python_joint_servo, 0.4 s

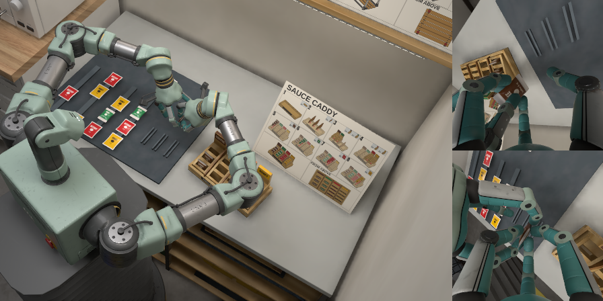R joints 83 18 -81 87 -104 78 -58, 521 75 180, -4 55 -83, 19 -81 -55, 13, tips 0 -16 147, 11 8 146, -11 9 146. L joints 91 38 -92 101 -108 85 143, 511 108 161, 3 -31 -95, -25 92 -31, 60, tips 0 44 147, 25 -25 143, -25 -25 143. Torso joints 346. Base. Camera -181 -671 1575, 43 34 -84, 71 -70 9
right.servo_j([1.453, 0.316, -1.417, 1.521, -1.809, 1.365, -1.018])
right.gripper.move(0.013)
right.move_thumb(0.000, -0.016, 0.147)
right.move_index(0.011, 0.008, 0.146)
right.move_middle(-0.011, 0.009, 0.146)
left.servo_j([1.593, 0.658, -1.608, 1.771, -1.877, 1.477, 2.491])
left.gripper.move(0.060)
left.move_thumb(0.000, 0.044, 0.147)
left.move_index(0.025, -0.025, 0.143)
left.move_middle(-0.025, -0.025, 0.143)
torso.move(0.346)
base.move(0.000, 0.000, 0.000)

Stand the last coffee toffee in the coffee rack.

right.servo_j([1.449, 0.312, -1.418, 1.521, -1.809, 1.363, -1.016])
right.gripper.move(0.000)
right.move_thumb(0.000, -0.010, 0.145)
right.move_index(0.011, 0.004, 0.145)
right.move_middle(-0.013, 0.004, 0.145)
left.servo_j([1.593, 0.656, -1.606, 1.769, -1.876, 1.475, 2.492])
left.gripper.move(0.083)
left.move_thumb(0.000, 0.054, 0.147)
left.move_index(0.037, -0.034, 0.146)
left.move_middle(-0.037, -0.035, 0.145)
